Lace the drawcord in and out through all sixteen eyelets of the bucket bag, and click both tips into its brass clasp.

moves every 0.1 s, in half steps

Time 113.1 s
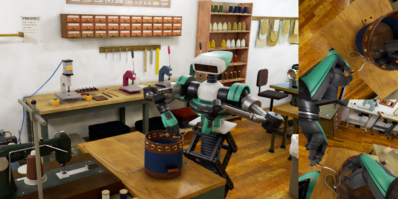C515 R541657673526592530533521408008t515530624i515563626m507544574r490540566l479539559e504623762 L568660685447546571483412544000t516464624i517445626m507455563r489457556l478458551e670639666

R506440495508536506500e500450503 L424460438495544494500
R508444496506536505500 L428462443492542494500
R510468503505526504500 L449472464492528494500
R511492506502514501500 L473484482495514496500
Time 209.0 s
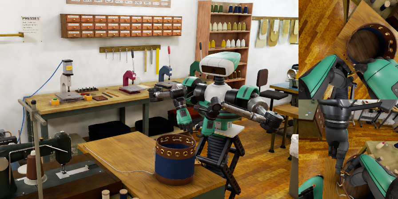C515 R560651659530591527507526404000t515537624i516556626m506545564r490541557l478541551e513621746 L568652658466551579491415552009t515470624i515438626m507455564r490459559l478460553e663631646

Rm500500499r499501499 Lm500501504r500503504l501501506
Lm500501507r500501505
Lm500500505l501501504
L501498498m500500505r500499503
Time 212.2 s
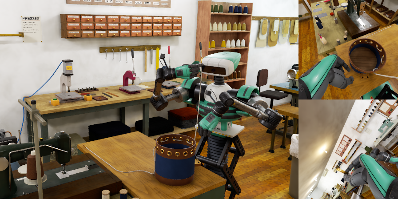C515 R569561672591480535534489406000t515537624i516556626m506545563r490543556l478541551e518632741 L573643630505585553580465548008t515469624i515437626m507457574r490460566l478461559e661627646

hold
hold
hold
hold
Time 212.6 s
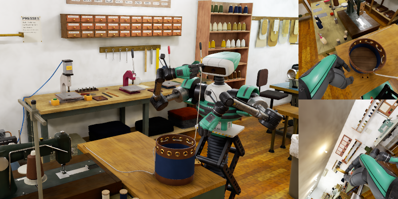C515 R569561672591480535534489406000t515537624i516556626m506545563r490543556l478541551e518632741 L573643630505585553580465548008t515469624i515437626m507457574r490460566l478461559e662627646

hold
hold
hold
hold
hold
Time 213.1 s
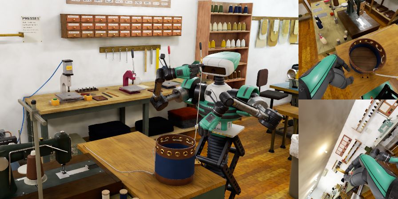C515 R569561672591480535534489406000t515537624i516556626m506545563r490543556l478541551e518632741 L573643630505585553580465548008t515469624i515437626m507457574r490460566l478461559e662627646

R503508502494502508500 L502506501496502502500
R504522505486506515500 L504512501493506502500
R507538510479510524500 L507522500489508504500
R509552512472512534500 L507530500488510506500
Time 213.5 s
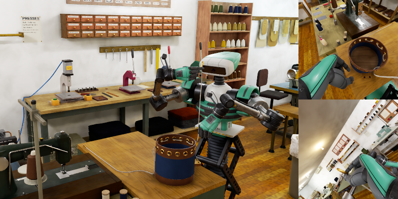C515 R571568673595496532530483406000t515537624i516556626m506545563r490543556l478541551e517633743 L574647630505588548583470547008t515469624i515437626m507457574r490460566l478461559e664628646

R510560510468514539500e481504525 L508532503485512506500
R510564510467516540500 L508530503482514507500
R508566509465516539500 L506530505482514507500
R508566509465514539500 L505530506484514508500
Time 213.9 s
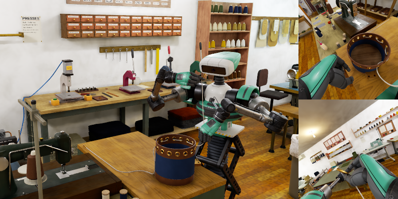C515 R572581674595526520527470409000t515537624i516556626m506545563r490543556l478541551e513635748 L575653630505593538588478542008t515469624i515437626m507457574r490460566l478461559e669631647

R510564507466514542500 L506530505484514508500
R511564506466512542500 L506530505482514507500
R509564504466510542500 L506532505482514507500
R508566506467510540500e483512535 L505532506482514507500
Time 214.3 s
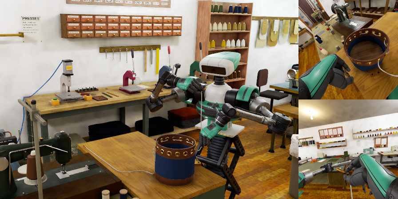C515 R574598674581559498531454417000t515537624i516556626m506545563r490543556l478541551e510638754 L576661630503597523594489534008t515469624i515437626m507457574r490460566l478461559e675634648

R508566506466510542500 L505530506482514507500
R508566506466508542500 L505532506484514505500
R508566506466506542500 L505532506484514505500
R508568503467506540500 L505532506482514507500
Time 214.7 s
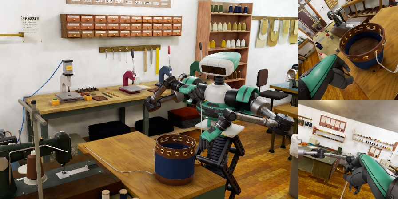C515 R575613674559577476542446427000t515537624i516556626m506545563r490543556l478541551e507641762 L577668631501599511597496524008t515469624i515437626m507457574r490460566l478461559e679636650

R506570502466504542500 L505532506482514507500
R505570504467502543500 L505532506482514507500
R505570504467502543500 L504532508482514507500
R503572502467500543500e493514535 L504534508482514507500
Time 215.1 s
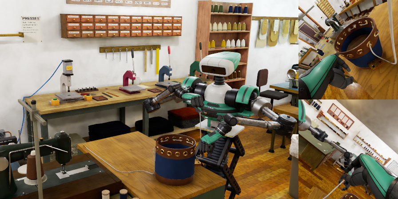C515 R575629674533583455558445440000t515537624i516556626m506545563r490543556l478541551e506646769 L578675632496600497599504514008t515469624i515437626m507457574r490460566l478461559e685637652

R502572501466498542500 L505534506482514507500
R500572500466498542500 L505534506482514507500
R500572500469496541500 L505534506482512507500
R497570500469494541500 L505534506482512507500
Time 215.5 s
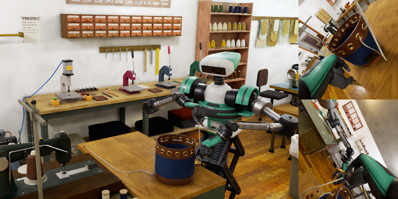C515 R573644673509576436576453455000t515537624i516556626m506545563r490543556l478541551e505650776 L579682633491598485599510503008t515469624i515437626m507457574r490460566l478461559e689638654

R497570500467494543500 L505534504482512507500
R498570503467492543500 L504534505482512507500
R496570505469492541500 L505534506482512507500
R495568506470492543500 L505532506482512507500
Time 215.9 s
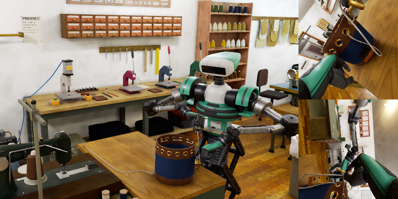C515 R572659673491559420590470468000t515537624i516556626m506545563r490543556l478541551e507655784 L580689634484595473599514493008t515469624i515437626m507457574r490460566l478461559e693639657

R494566508469490544500 L505532504481512505500
R494564511469490544500 L505534504481512505500
R495560514471490541500 L504532505482510507500
R496556509475492539500 L504528505485510506500
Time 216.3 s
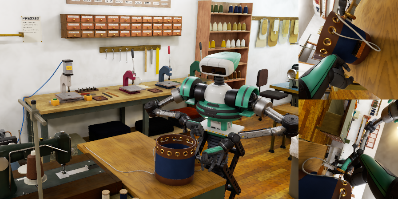C515 R570671675483535408598495479000t515537624i516556626m506545563r490543556l478541551e508659792 L580696634477590462597517482008t515469624i515437626m507457574r490460566l478461559e695640658

R496554489483496525500 L503518502490506503500
R498550466493498510500
R499538452
R501524448
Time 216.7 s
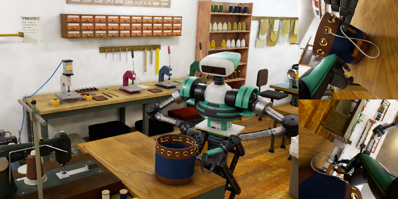C515 R570680667481529406598501481000t515537624i516556626m506545563r490543556l478541551e511663789 L580697634476589460597517480008t515469624i515437626m507457574r490460566l478461559e696640659

R503512457
R503506467
R502500481
Rt501512496i502487495
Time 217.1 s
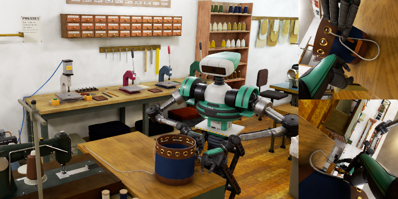C515 R570681661481529406598501481000t515537624i516556626m506545563r490543556l478541551e512664782 L580697634476589460597517480008t515469624i515437626m507457574r490460566l478461559e696640659

R500500500
hold
hold
hold
R499504502497500498500
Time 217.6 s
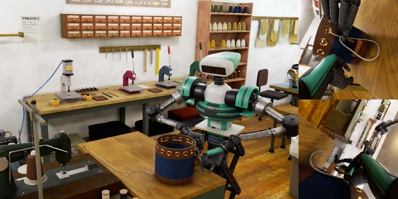C515 R570682661481529406598501481000t515537624i516555626m506545563r490543556l478541551e512664782 L580697634476589460597517480008t515469624i515437626m507457574r490460566l478461559e696640659

R496508502495498496500
R497510500495498496500
R498508499
R500508500
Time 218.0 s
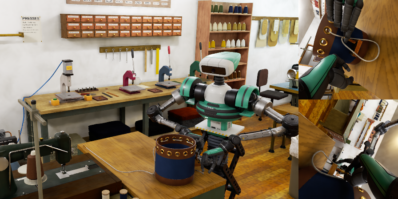C515 R570683661483527405598499482000t515537624i516555626m506545563r490543556l478541551e513665783 L580697634476589460597517480008t515469624i515437626m507457574r490460566l478461559e696640659

R500508500
R502510501
R502508501
R499506502
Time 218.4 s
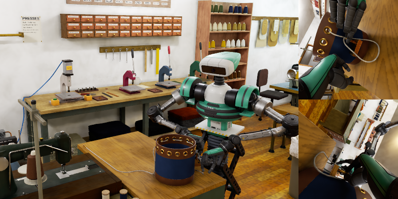C515 R570685661483527405598499482000t514537624i516556626m506545563r490543556l478541551e513666783 L580697634476589460597517480008t515469624i515437626m507457574r490460566l478461559e696640659

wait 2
L500500500
Rt502509497i502490496
Rt501503499i501497499
Rt500499500i500501500
Rt500499500i500501500
